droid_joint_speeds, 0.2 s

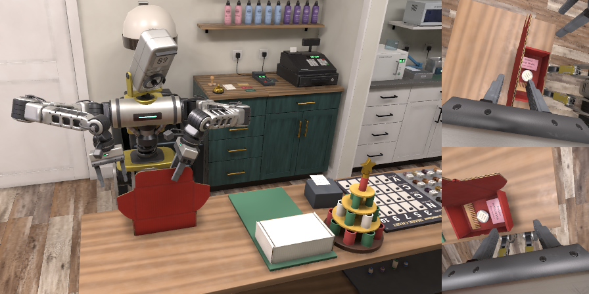R joints 122 48 -110 116 105 -73 64, 415 -153 183, 17 14 -97, 2 -99 -14, 70. L joints 103 26 -84 74 114 -85 -37, 514 48 245, 0 -42 -91, -100 -3 1, 45. Torso joints 404. Base. Camera 1635 -110 906, -86 25 -44, 26 97 3

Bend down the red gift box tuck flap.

[0.00, 0.00, 0.00, -0.01, 0.00, 0.00, 0.00, 0.36, 0.00, -0.01, 0.00, -0.02, 0.00, -0.01, 0.00, 0.59, 0.000, 0.000, 0.000, 0.00]
